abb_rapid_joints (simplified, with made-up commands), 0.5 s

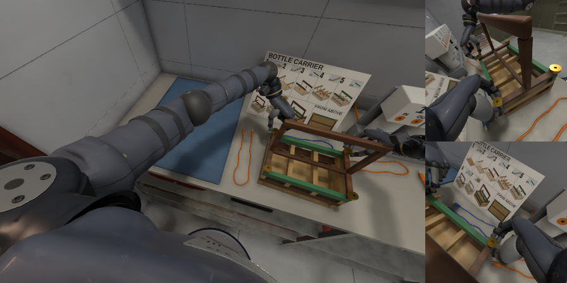R joints 35 39 -18 82 62 -72 -3, 613 -300 134, -8 25 -96, 96 30 0, 14, tips 10 32 123, 24 64 126, 6 59 124, -9 40 59, -21 40 53. L joints 70 0 -60 33 95 -84 -61, 594 -30 135, -28 0 -96, 2 100 -1, 19, tips 15 -30 124, 23 -63 124, 6 -64 125, -10 -43 56, -22 -42 51. Torso joints 743. Base. Head 25 55. Camera 116 28 643, 52 24 -82, 42 -91 0
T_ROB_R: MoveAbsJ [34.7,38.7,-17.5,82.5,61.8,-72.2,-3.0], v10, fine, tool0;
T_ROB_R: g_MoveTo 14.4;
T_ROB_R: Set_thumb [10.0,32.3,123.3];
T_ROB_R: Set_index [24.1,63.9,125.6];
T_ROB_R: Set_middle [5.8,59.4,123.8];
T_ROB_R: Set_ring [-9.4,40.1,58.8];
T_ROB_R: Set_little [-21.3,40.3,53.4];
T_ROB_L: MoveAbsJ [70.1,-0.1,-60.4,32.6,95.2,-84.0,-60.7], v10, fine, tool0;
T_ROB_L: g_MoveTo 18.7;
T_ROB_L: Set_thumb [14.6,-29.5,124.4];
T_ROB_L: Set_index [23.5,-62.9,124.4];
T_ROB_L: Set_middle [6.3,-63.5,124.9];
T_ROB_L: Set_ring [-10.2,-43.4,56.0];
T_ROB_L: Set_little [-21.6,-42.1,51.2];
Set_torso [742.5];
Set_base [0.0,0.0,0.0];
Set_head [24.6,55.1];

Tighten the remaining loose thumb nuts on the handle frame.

T_ROB_R: MoveAbsJ [30.0,38.3,-16.5,91.3,48.4,-70.3,19.0], v80, fine, tool0;
T_ROB_R: g_MoveTo 0.0;
T_ROB_R: Set_thumb [21.1,40.7,121.6];
T_ROB_R: Set_index [22.5,56.7,123.5];
T_ROB_R: Set_middle [5.8,57.1,123.2];
T_ROB_R: Set_ring [-10.4,41.1,57.5];
T_ROB_R: Set_little [-21.5,41.9,51.1];
T_ROB_L: MoveAbsJ [70.2,-0.2,-60.5,32.5,95.2,-84.0,-60.7], v10, fine, tool0;
T_ROB_L: g_MoveTo 3.4;
T_ROB_L: Set_thumb [12.5,-39.6,121.7];
T_ROB_L: Set_index [23.3,-60.5,124.2];
T_ROB_L: Set_middle [6.2,-59.3,123.4];
T_ROB_L: Set_ring [-10.3,-43.5,55.7];
T_ROB_L: Set_little [-21.4,-41.1,51.2];
Set_base [-0.1,0.0,0.0];
Set_head [24.7,54.9];
